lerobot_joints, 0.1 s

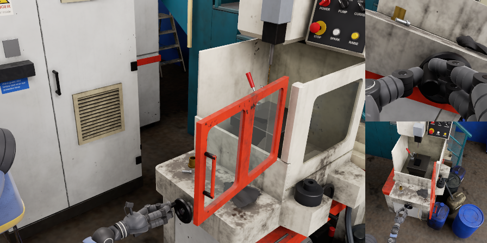R joints -30 15 1 132 11 -14 84, 602 -349 829, 100 -8 0, -8 -95 30, 5, tips 0 -14 174, 15 12 176, -15 15 177. Torso joints 644. Camera -129 -1199 1756, 62 65 -45, 73 -69 1
{"j1.pos": -30.3, "j2.pos": 15.1, "j3.pos": 1.4, "j4.pos": 132.3, "j5.pos": 11.3, "j6.pos": -13.7, "j7.pos": 83.7, "grip.pos": 3, "thumb_x.pos": 0.0, "thumb_y.pos": -14.0, "thumb_z.pos": 174.3, "index_x.pos": 15.2, "index_y.pos": 12.3, "index_z.pos": 176.5, "middle_x.pos": -15.2, "middle_y.pos": 14.8, "middle_z.pos": 176.8, "t1.pos": 643.8}

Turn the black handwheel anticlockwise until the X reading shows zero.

{"j1.pos": -30.6, "j2.pos": 16.7, "j3.pos": -0.1, "j4.pos": 130.3, "j5.pos": 13.0, "j6.pos": -11.6, "j7.pos": 60.7, "grip.pos": 0, "thumb_x.pos": 0.0, "thumb_y.pos": 1.4, "thumb_z.pos": 167.4, "index_x.pos": 15.2, "index_y.pos": 0.9, "index_z.pos": 172.2, "middle_x.pos": -15.2, "middle_y.pos": 0.7, "middle_z.pos": 171.5, "t1.pos": 643.6}
